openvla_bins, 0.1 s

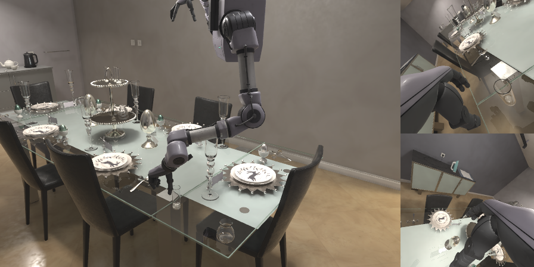R -89 -617 1607, 0 94 35, -99 4 -11, 96, tips 15 -12 123, 26 105 124, 5 106 125, -16 106 122, -40 102 103. L -158 231 1252, 0 94 35, 78 22 -58, 65, tips 15 -7 125, 24 -87 125, 5 -87 125, -11 -40 66, -27 -38 59. Base. Camera 791, 0 -94 -35

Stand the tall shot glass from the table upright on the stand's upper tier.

128 128 128 128 128 128 255 128 128 128 128 128 128 128 128 128 128 128 128 128 128 128 132 127 132 128 132 130 175 128 128 128 128 128 128 128 128 128 128 128 128 128 128 128 128 128 128
